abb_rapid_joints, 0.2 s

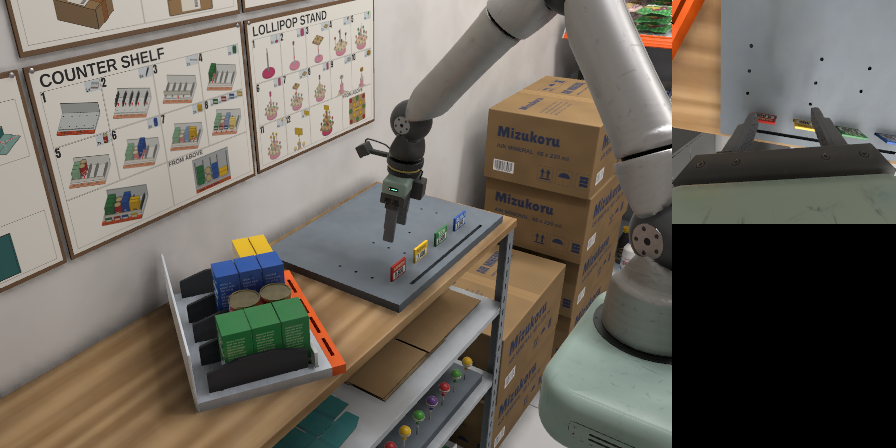R joints 27 31 22 111 -15 34 -12, 538 -68 103, 12 4 -99, 26 -96 0, 70. Torso joints 578. Base. Camera -77 885 688, 56 -69 -45, -79 -61 -3
MoveAbsJ [26.7,31.3,21.8,111.2,-14.6,33.7,-11.9], vmax, fine, tool0;
g_MoveTo 69.8;
Set_torso [578.1];
Set_base [0.0,0.0,0.0];

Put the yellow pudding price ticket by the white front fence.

MoveAbsJ [28.3,30.8,18.5,114.1,-13.7,31.5,-8.6], vmax, fine, tool0;
